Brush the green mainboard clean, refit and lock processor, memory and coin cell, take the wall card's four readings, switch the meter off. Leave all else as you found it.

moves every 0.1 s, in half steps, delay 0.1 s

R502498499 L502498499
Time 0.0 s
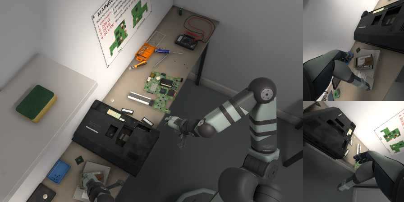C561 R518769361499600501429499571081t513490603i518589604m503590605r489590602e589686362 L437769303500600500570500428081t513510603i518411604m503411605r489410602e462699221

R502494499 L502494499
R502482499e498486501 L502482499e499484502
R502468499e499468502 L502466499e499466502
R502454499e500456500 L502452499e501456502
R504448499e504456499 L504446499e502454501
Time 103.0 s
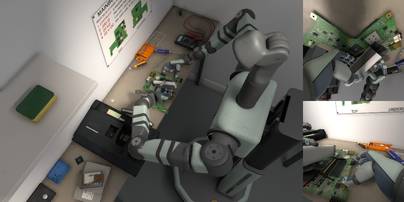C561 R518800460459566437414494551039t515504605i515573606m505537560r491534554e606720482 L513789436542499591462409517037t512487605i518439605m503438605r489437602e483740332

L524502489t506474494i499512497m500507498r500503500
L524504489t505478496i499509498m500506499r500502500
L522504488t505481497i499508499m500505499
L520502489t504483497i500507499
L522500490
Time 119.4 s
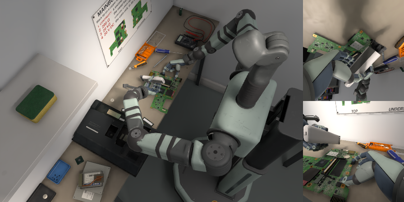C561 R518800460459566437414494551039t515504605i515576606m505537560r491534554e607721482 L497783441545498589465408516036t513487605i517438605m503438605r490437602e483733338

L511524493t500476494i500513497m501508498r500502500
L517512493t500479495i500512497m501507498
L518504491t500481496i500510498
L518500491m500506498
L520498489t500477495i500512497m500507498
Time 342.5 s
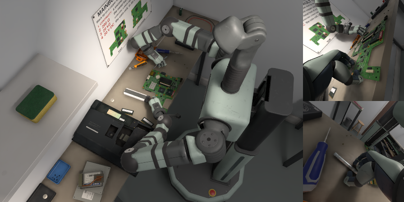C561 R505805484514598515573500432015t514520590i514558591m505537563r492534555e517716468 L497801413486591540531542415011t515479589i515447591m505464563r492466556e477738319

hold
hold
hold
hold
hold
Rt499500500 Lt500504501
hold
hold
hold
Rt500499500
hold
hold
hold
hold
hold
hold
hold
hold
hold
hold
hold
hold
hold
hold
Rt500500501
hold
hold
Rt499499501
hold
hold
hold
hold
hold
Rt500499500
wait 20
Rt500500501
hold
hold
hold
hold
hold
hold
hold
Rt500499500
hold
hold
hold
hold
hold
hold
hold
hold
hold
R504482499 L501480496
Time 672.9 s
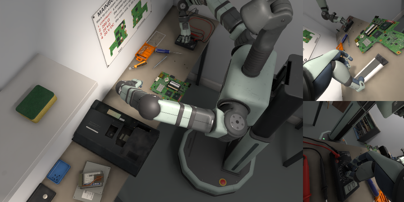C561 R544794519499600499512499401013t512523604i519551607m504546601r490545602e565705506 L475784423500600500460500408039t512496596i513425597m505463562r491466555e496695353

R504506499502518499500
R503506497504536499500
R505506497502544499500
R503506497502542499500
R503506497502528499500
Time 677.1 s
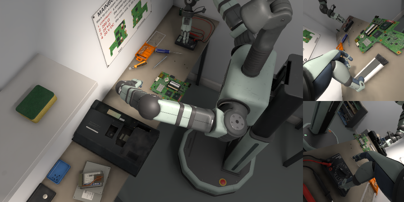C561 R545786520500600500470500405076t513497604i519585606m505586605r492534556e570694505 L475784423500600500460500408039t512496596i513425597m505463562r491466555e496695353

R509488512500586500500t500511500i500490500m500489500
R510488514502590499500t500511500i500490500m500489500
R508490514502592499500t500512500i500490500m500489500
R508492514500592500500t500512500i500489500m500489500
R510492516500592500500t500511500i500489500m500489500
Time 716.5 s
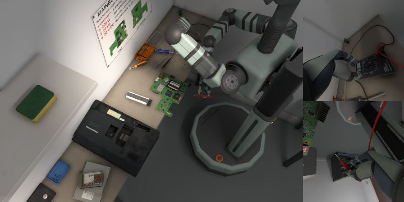C561 R556786418451512414567568471005t512529604i520546605m505547605r492535547e602751519 L541784518501600500492500400026t512480605i520441605m505442605r492466555e520695436

L517498516
hold
hold
hold
hold
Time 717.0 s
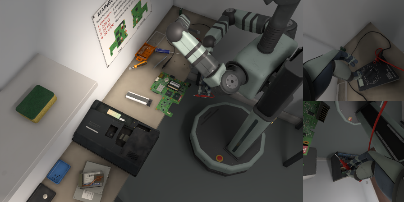C561 R556786418451512414567568471005t512529604i520546605m505547605r492535547e602751519 L544784522501600500480501402026t512480605i520441605m505442605r492466555e523697440

hold
L499500498
hold
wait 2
L505514488
L509530479
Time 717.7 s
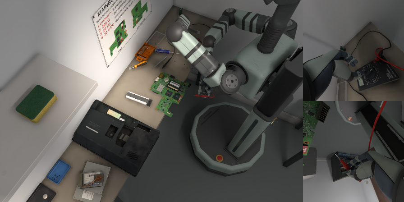C561 R556786418451512414567568471005t512529604i520546605m505547605r492535547e602751519 L544784522501600501480501402026t512480605i520441605m505442605r492466555e522697440

L510538477498498501500
L507536481e489524505
L505532488
L503528495
L501516498
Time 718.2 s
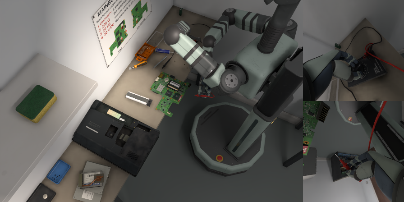C561 R556786418451512414567568471005t512529604i520546605m505547605r492535547e602751519 L545794517500600500481500402026t512480605i520441605m505442605r492466555e520701441

L501508498
Lm500498501
hold
Lm500497502
L501504496
Lm500496503
L501504498
hold
Lm500496502
Lm500495502
Lt500497500i500502500m500499502
Lt500494500i500505500m500503501
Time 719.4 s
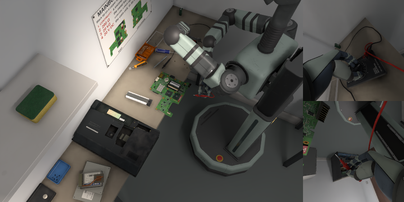C561 R556786417451512414567568471005t512529604i520546605m505547605r492535547e602751519 L545794517500600501481501402025t512480605i520441605m505443605r492466555e520702441

Lm500504501
Lt500495500i500505500m500505500
L501506496498500501500t500499500i500505500m500505500
Li500505500m500505500
Li500506499m500505500
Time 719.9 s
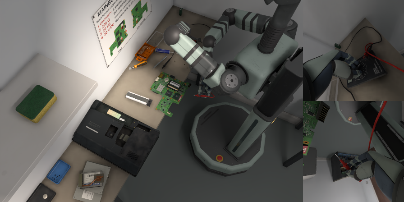C561 R556786417451512414567568471005t512529604i520546605m505547605r492535547e602751519 L545794518500600501481501402015t512475605i520447606m505449605r492466555e520702441

Li500507499m500505500
Lm500505500
L500506494i499507499m500505500
Li499507500m500499500
Li499507499
Lt501491498i498505498m500504498
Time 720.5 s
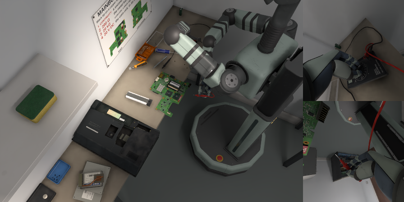C561 R557786418451512414567568471005t512529604i520546605m505547605r492535547e602751519 L546794518500600501481501402011t512476605i521451607m505454606r492466555e520702441

Lt502478493i497512495m499512495r500500498
Lt504468485i495518491m499517491
Lt504469483i496517491m499518489r500500497
Lm499518489
Li496516492r500500498
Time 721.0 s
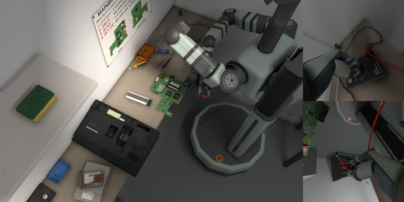C561 R557786418451512414567568471005t512529604i520546605m505547605r492535547e602751519 L546794518501600501481501402002t513469604i520455605m504455605r492466553e520702441

Lt504471484i498517492r500500498
Lr500500498
hold
L498506494498502501500r500500498
L498506494498518501500
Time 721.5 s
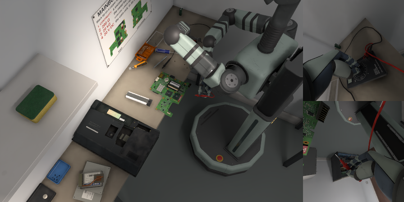C561 R557786418451512414567568471005t512529604i520546605m505547605r492535547e602751519 L546794518500600501481501402002t513469604i518454605m506455605r492466550e520702441

L498506494498534501500
L498506494498542501500m498518489r500499498
L498506494498540501500
L498506494498526501500
Lt500470484m498516490r500499499
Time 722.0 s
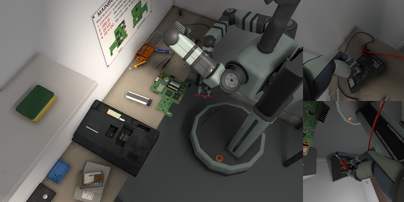C561 R556786418451512414567568471005t512529604i520546605m505547605r492535547e602751519 L546794518501600501453501412001t515469604i518454606m505457605r492465548e519704441

hold
hold
Lt499484494i499509497m499508496
Lt501500500i499500500m499500500
Lt500501500i500499500
Lm500499500
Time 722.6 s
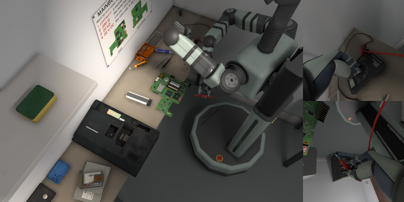C561 R557786418451512414567568471005t512529604i520546605m505547605r492535547e602751519 L546794518501600501451501413004t515470604i518452606m505456605r492464547e519704441

Lt500501499i500500499
Lt500501500i500499500m500499500
Lt499505500i499495500m500495499r500501501
Lt498508500i500491499m500487499r500501504
Lt498510500i501486499m500484499r500502505
Lt498510500i502483499m500487500r500501506
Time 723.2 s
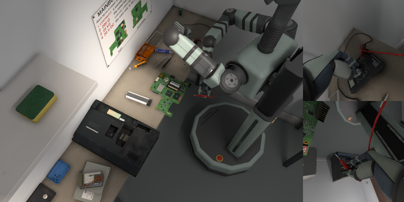C561 R556786417451512414567568471005t512529604i520546605m505547605r492535547e602751519 L545794517501600500451501413013t515475604i517449605m505450604r492465548e519704441

Lt499506501i503484500m500491501r500501505
Li502496501m500493502r500500503
Li501503501m500498501r500500502
Lt499500500m500501500
Lt499498500i499500500m500501500
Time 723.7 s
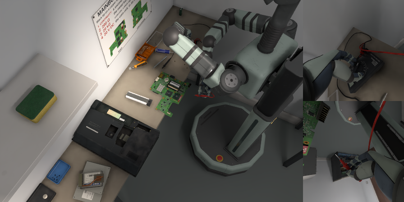C561 R556786418451512414567568471005t512529604i520546605m505547605r492535547e602751519 L545795517500600500451500413036t513484605i520434605m505436605r492466555e519704441

Lt499500500i500502500m500501500
Lm500501500
L502500499500490500500
L501500498500474500500
L501500496500462500500
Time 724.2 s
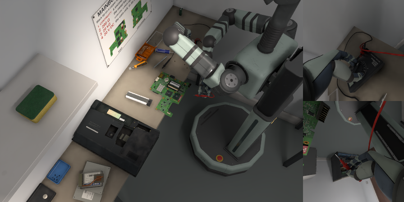C561 R556786418451512414567568471005t512529604i520546605m505547605r492535547e602751519 L545795517500600500456500410033t512483605i520438605m505438605r492466555e519704441

L501500496500458500500
L501500498501466502500t501500500
hold
L500500500500496500500
Lt501500500
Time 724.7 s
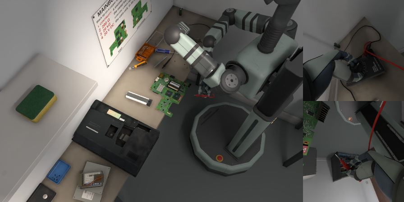C561 R557786418451512414567568471005t512529604i520546605m505547605r492535547e602751519 L545795517500600500481500402033t512483604i520438605m505437605r492466555e520702441

hold
Lt500497500i500503500m500503500
L502500499t500495500i500499500m500505500
L502500501m500499500
Lt500495500m500499500
Lt500494499i499504500m500503499
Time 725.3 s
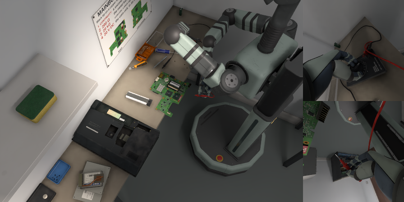C561 R556786418451512414567568471005t512529604i520546605m505547605r492535547e602751519 L545795517500600500481500402029t513480605i520438605m505439605r492466555e520702441

L502504499r500500499
L502506499t500495498m500505499r500500498
Lt501495499i500504500
L501508498m500504500
Lr500499499
Lt500495499
hold
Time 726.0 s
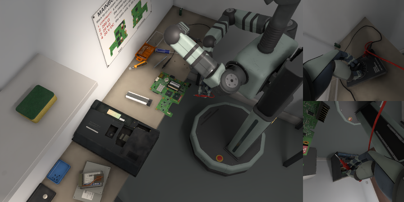C561 R557786417451512414567568471005t512529604i520546605m505547605r492535547e602751519 L545795517500600500481500402023t513476604i520441605m505441605r492466553e520702441

Lt501494499i499504499m500505499
Lt501493499r500500499
Lt501492498i499505498m500506498
hold
Lt501490497i500504499m500507498r500500499
hold
Lt501488496i500505499m500508497r500500499
Lt501487496i499506499r500500499
Lt502486496m500509497
L503504497t502485495i499507499m500510497
Lt502484495
Lt502483494i499508498m500511496
L503504495t502481493
hold
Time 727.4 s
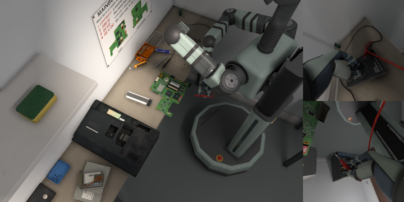C561 R556786418451512414567568471005t512529604i520546605m505547605r492535547e602751519 L545794517500600500481500402020t513475604i520444605m505441605r492465551e520702441

Lt502479492i499509497m499512495r500499499
hold
Lt503477491i499510497m499513495
hold
Lt503475490i499511497m500514495r500500499
hold
Lt504474488i498512496m500515494
Lt504473488i498513496m500516494
L503502497t504472486m499516493
L503498497t504471486i498514495m499517493
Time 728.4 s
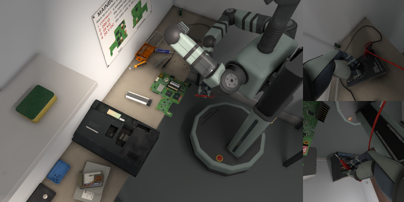C561 R556786418451512414567568471005t512529604i520546605m505547605r492535547e602751519 L545794517500600500481500402020t512474604i520444605m505441605r492465549e520702441

L503496497t504470485i498515495
L503494497m500518493
L506494498t505468483i498516494m500518492
L508496498
Lt505467482i498517494m500519491r500500499
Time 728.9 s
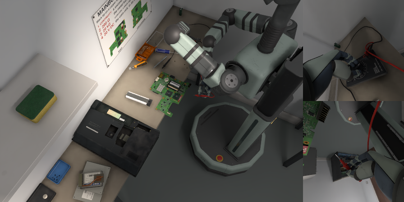C561 R556786418451512414567568471005t512529604i520546605m505547605r492535547e602751519 L545794517500600500481500402019t512474604i520444605m504441605r492465549e520701441

L504500499t506466481
L502504499
Lt506464479i498518493m500520490e494512502
L502502499
L504502499500500500500
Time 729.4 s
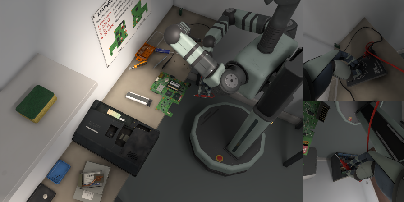C561 R556786417451512414567568471005t512529604i520546605m505547605r492535547e602751519 L546794517500600500481500402019t512474604i520444605m505442605r492465548e520702441

L504502499
Lt505466481i496516494m498519491r500499499
Lt505467483i496514495m498518492
L504504499t506465481i496516494m498519491
L502506499t506465480
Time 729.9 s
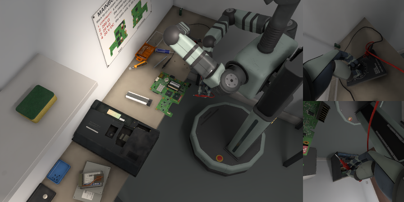C561 R556786417451512414567568471005t512529604i520546605m505547605r492535547e602751519 L546794517500600500481500402019t512475604i520445605m505442605r492464547e520702441

L502508499m500519491
hold
L502508499498506501500
L502508499500518500500
L501508498500528500500
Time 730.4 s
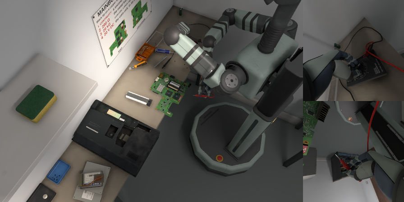C561 R556786417451512414567568471005t512529604i520546605m505547605r492535547e602751519 L546794517500600500480500402019t512475604i520445605m506442605r492464547e520702441

R502498499 L501508498500530500500
L501508498498530501500
L501508498498530501500
L501508498500522500500
hold
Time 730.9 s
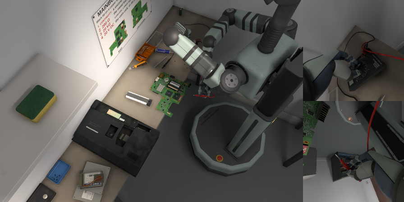C561 R556786417451512414567568471005t512529604i520546605m505547605r492535547e602751519 L546794517500600500455500411019t512475604i520445605m506442605r492464547e519704441

hold
Lt505465481
L501506498t505469485i498514495m498517493r500500501
L501504498t502484494i499506498m499508496r500501504
L501502498t501502499i500496500m499499499r500502507
L501502498498500501500t501508501i500494501m500496500
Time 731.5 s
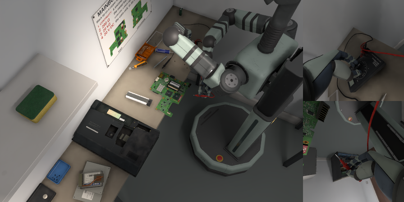C561 R556786417451512414567568471005t512529604i520546605m505547605r492535547e602751519 L546794517500600501452501412019t512475604i520445605m506442605r492464548e519704441

Lt501510501i500493501r500501505
L502498499t500510501i500494501
L502480499t500508500
L502462499t500502500
L502450499t500499500i500501500
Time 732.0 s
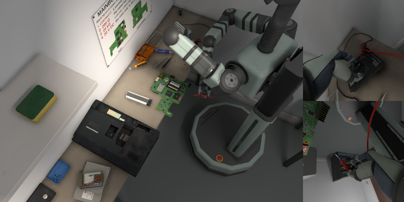C561 R556786418451512414567568471005t512529604i520546605m505547605r492535547e602751519 L546793517500600500452500413035t513485604i520437606m506438605r492466555e519703441

L504454499t500497500
L502470499
hold
hold
hold
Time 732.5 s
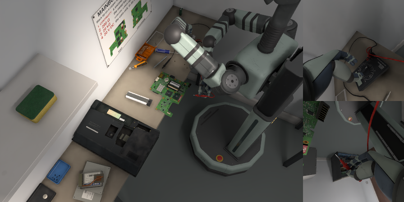C561 R556786417451512414567568471005t512529604i520546605m505547605r492535547e602751519 L546785517500600500452500412033t513483604i520438606m506438605r492466556e520697438

L488498485500482500500t500499500i500502500m500502500
L473496468500462500500t500496500i500506500m500505500
L456494452500440500500e479486452
L447496442500428500500t500496500m500504500
L442498437500422500500t500499500m499500500
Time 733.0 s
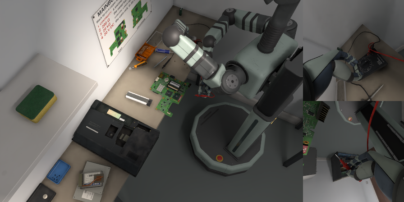C561 R556786417451512414567568471005t512529604i520546605m505547605r492535547e602751519 L540784511500600500475500403026t513481604i520443606m506442605r492466556e518695432

L442504437501420502500t501491498i500506498m500505498r500500499
L442510439501418502500t499500500i500501500m500501500r500501500
L442516439500418500500t500498500i500501500m500501500
L442520439498420501500t501487496i499505498m500506498r500500499
L445524440498422501500t500500501i500498500m500499500r500499500
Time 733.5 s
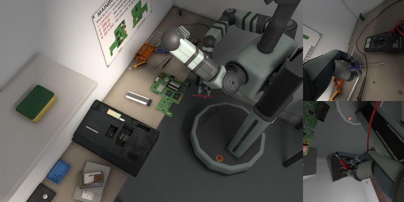C561 R556786417451512414567568471005t512529604i520546605m505547605r492535547e602751519 L524786495500600501546500411019t513477604i520446605m505445605r492467555e517690425

L454520450500436500500m500498501
L467516463500452500500r500500501e503512520
L482508480500472500500
L496502493
hold
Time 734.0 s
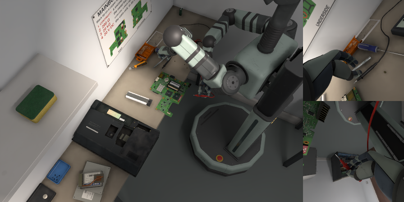C561 R556786417451512414567568471005t512529604i520546605m505547605r492535547e602751519 L512791484500600500584500445019t513476605i520444605m505444605r492466556e519691430

hold
hold
hold
L504498501
hold
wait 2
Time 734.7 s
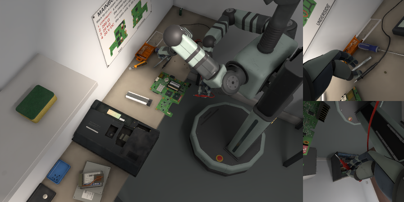C561 R556786417451512414567568471005t512529604i520546605m505547605r492535547e602751519 L512791484500600500584500446020t513476605i520444605m505444605r492466556e519691430

L511522493500506500500
L517546487500512500500
L515552488500510500500
L507540494
L503522497
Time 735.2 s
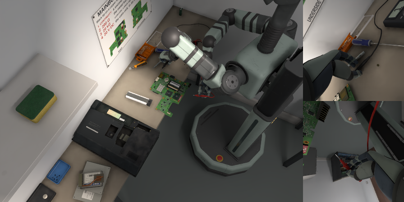C561 R556786417451512414567568471005t512529604i520546605m505547605r492535547e602751519 L515800482501600500581500441020t513476605i520444605m505444605r492466556e518695432

L502506499
hold
hold
L502502499t500497500i500501500m500502500
L502500499t500494500i500504500m500505500
Lt500493500m500505500
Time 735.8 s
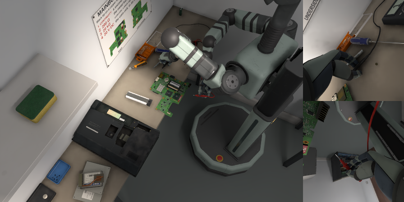C561 R556786417451512414567568471005t512529604i520546605m505547605r492535547e602751519 L515801482501600500581500441019t512476605i520445605m505445605r492466556e517697433

Lt500493499i500504500m500505500
Lt500493499i500504500m500505500
Lt500494499i500504500m500505500
Lt500499500i500505500m500501500
L504500499t500499499i500502500m500501499
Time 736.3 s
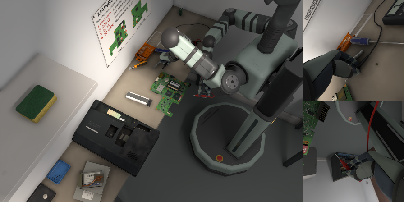C561 R556786417451512414567568471005t512529604i520546605m505547605r492535547e602751519 L514801482500600500581500441007t512470605i520450605m505451606r492466556e517697433

Lt501494498i500501499m500503498r500500499
Lt501489497i499503499m500505498r500500497
Lt502487496i499504498m499507497
Li499505498
Lt501488496r500500498
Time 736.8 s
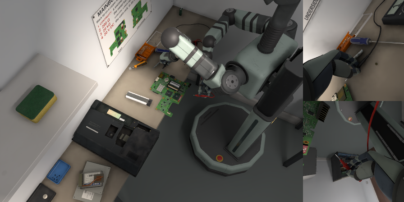C561 R556786417451512414567568471005t512529604i520546605m505547605r492535547e602751519 L515801482501600500581500441006t513469604i520451605m505452605r492466553e517697433

Lr500500498
L502496499r500500498
L502482499502500499500
L501466498507498496500r500500498
L495464491522492488500
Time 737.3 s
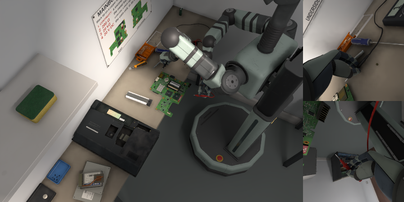C561 R556786418451512414567568471005t512529604i520546605m505547605r492535547e602751519 L515799482501600501581500441005t512469604i520451605m505452605r492466551e517696432

R500500500 L492474486536484480500
R486502510 L489480480543482476500r500499498e446534382
R471506522 L489482480545482475500
R462506529 L491484484543482476500
R463506531 L494486487536486480500
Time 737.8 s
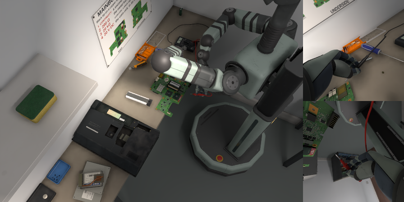C561 R552787421451512414567568471005t512529604i520546605m505547605r492535547e602750519 L512792479518592536588501453005t512469604i520451605m505452605r492465548e507700407

R465506532501500502500 L498490492522492488500r500499499
R468506529 L499496498507496496500
R480502518
hold
L504498499
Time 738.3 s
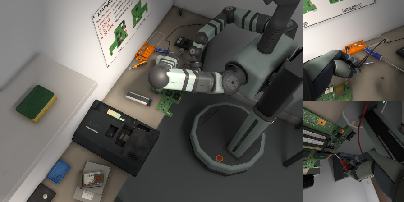C561 R544788427451512414567568471005t512529604i520546605m505547605r492535547e600747519 L512791478522585548591500458005t512469604i520451605m505452605r492464547e504707393

hold
hold
hold
R501504504 L506504500
R498510507 L511512501
R496512509 L506514500
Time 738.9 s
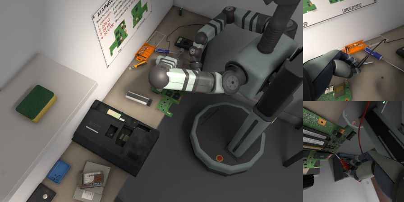C561 R544788427451512414567569471005t512529604i520546605m505547605r492535547e600748519 L512791478522585548591500458005t512469604i520451605m505452605r492464547e504707393

R496512507 L498510501
R496512507
R498510507
R499506504
hold
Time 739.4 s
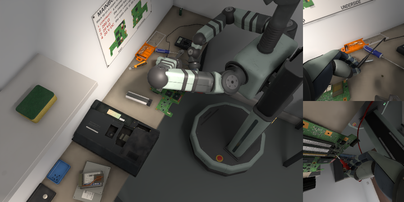C561 R542792429451512414567569471005t512529604i520546605m505547605r492535547e600748519 L512793478522585548591500458005t512469604i520451605m505452605r492464547e503709394

hold
L502500499
hold
hold
R503498497
R504498493
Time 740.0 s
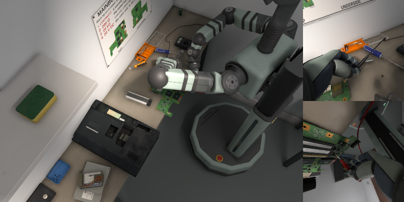C561 R542792429451512414567569471005t512529604i520546605m505547605r492535547e600748518 L512794478522585548591500458005t512469604i520451605m505452605r492464547e503709394

R504500491
R504502491
hold
hold
hold
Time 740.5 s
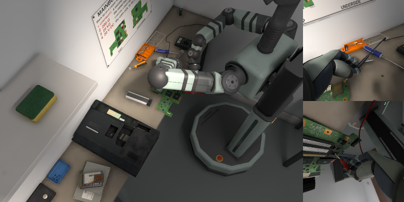C561 R543793428451512414567569471005t512529604i520546605m505547605r492535547e599749518 L512794478522585548591500458005t512469604i520451605m505452605r492464547e503709394

R501500498 Lt500488496m500506498
R503502495
L502500499
hold
R502500499
hold
